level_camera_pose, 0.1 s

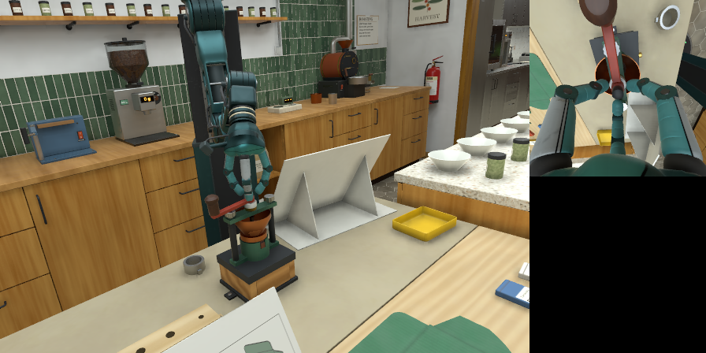R -59 286 758, 0 100 1, -1 -1 100, 32, tips 0 -24 152, 21 12 152, -21 12 152. Base. Camera 1334, -3 32 95, 100 8 0
R485572440500600501499499600032t500500500i500500500m500500500 B500500500

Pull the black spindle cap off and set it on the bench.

R485572439500600501499499600029t500502500i498499500m502499500
